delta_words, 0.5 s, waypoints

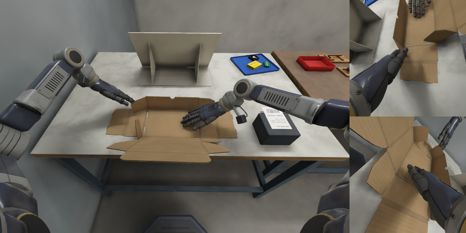R 141 553 400, 3 100 0, -100 3 6, 30, tips 56 104 74, 27 144 97, 4 153 102, -18 145 98, -40 123 85. L -276 488 447, -16 95 -27, -85 -27 -45, 30, tips 56 -104 74, 25 -144 96, 4 -154 102, -18 -145 97, -40 -123 86. Base. Head 0 50. Camera 1326, 0 77 64, 100 0 0

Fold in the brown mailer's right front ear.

R right 4 down 6 near 1 tipnear 1 tipright 2 close 15t500500500i500500500m500484514r500500500l500500500 L right 44 near 42 tipaway 1 cw 4 tipright 3 close 1t500500500i503500501m500500500r500500500l500499500 B500500500
